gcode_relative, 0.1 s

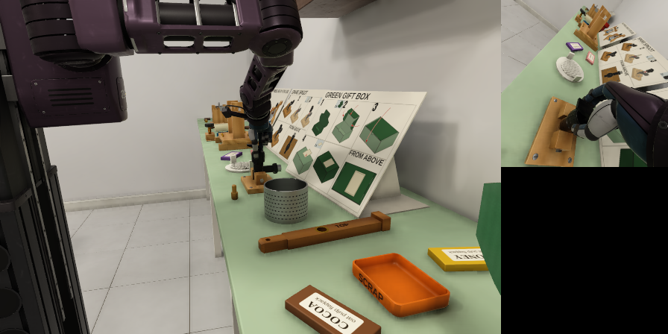R 453 148 99, 0 0 -100, 43 90 0, 28, tips 13 19 104, 20 58 105, 4 60 105, -8 36 47, -18 35 43. Base. Camera 170 -701 296, 28 92 -26, 95 -30 -4

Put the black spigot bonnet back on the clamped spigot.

G91 G1 X-0.3 Y-0.6 Z2.6 A0.0 B0.0 C0.0 S12.9
